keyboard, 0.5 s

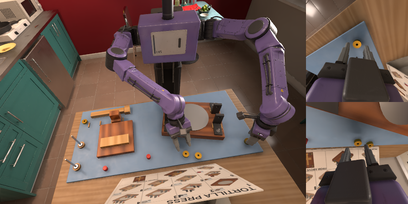R 77 637 286, 19 89 -41, 93 -2 37, 44. L 387 651 315, 0 100 0, -55 0 -84, 44. Base. Camera 709, -7 76 65, 100 9 0

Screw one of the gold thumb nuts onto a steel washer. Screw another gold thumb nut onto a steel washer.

R> d5 f9 s5 k1 q3 j1
